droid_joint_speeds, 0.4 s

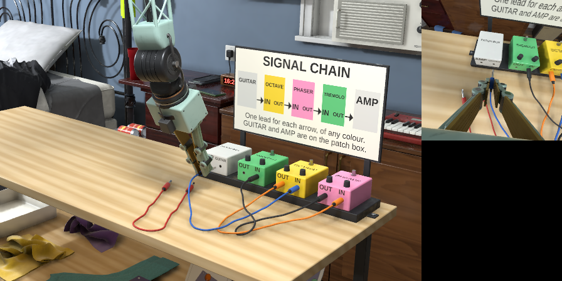R joints -49 43 130 -51 -24 11, 405 599 72, 0 49 -87, 100 0 0, 12. Torso joints 155. Camera 1455 -648 640, -61 74 -29, 77 64 1

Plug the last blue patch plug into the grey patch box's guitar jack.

[-0.03, 0.02, -0.04, 0.00, 0.02, 0.04, 1.00, 0.000]
